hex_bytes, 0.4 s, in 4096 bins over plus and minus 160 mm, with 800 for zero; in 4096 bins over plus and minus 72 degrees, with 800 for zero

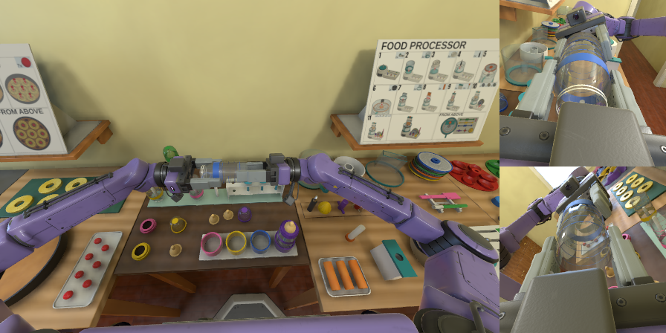R -23 346 298, -100 0 -5, -4 50 87, 57. L -88 346 295, 100 0 5, 5 0 -100, 57. Base. Camera 640, 0 74 68, 100 0 0

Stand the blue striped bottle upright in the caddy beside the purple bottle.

7FD8017F580080080031580B801800800800800712800800800
